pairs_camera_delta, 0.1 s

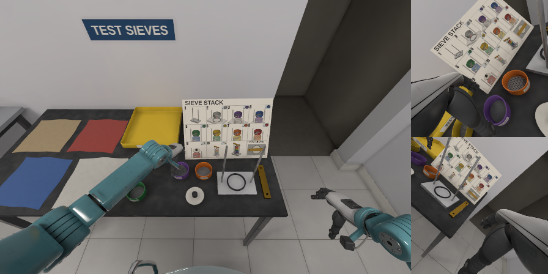R 372 245 553, 0 67 74, 0 -74 67, 96, tips 15 -12 123, 21 106 124, 4 106 125. L -118 110 752, 0 67 74, -25 72 -65, 96, tips 15 12 123, 21 -106 124, 4 -106 125. Base. Head 0 48. Camera 1527, 0 -67 -74

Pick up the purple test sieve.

R: position x=+0 y=+0 z=+0 | L: position x=+0 y=+12 z=+13 rotation rx=+0.2 ry=-0.1 rz=+0.0
